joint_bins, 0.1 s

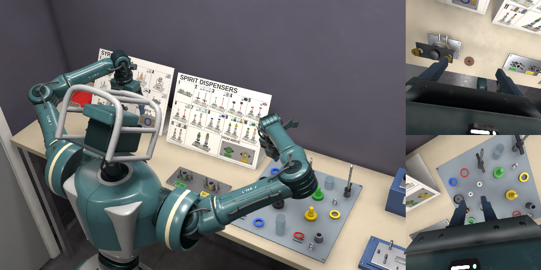R joints 125 51 -124 102 -87 70 59, 522 -286 1053, 31 -7 -95, -20 -98 1, 34. L joints 122 57 -108 92 -73 99 -147, 467 333 1121, 0 0 -100, 0 -100 0, 110. Torso joints 410. Base. Camera -631 -781 2175, 64 45 -62, 53 -85 -7

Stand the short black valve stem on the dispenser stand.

118 127 134 121 116 128 140 80 128 128 128 128 128 128 128 255 127 128 128 128
